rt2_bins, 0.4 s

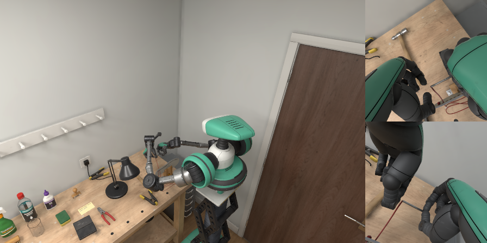R 499 66 246, 18 17 -97, 98 -1 18, 0, tips 18 38 106, 19 51 108, 7 45 63, -10 43 56, -22 42 51. L 493 127 245, -42 -17 -89, -91 1 42, 6, tips 17 -32 106, 18 -63 108, 7 -43 74, -10 -40 66, -21 -39 60. Base. Camera -566 968 1406, 58 -62 -52, -72 -70 3

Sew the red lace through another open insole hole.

0 128 128 128 128 128 128 255 128 128 128 128 128 128 128 128 128 128 128 128 128 128 128 128 115 127 127 128 127 237 128 128 128 128 128 128 128 128 128 128 128 128 128 128 128 128 128 128
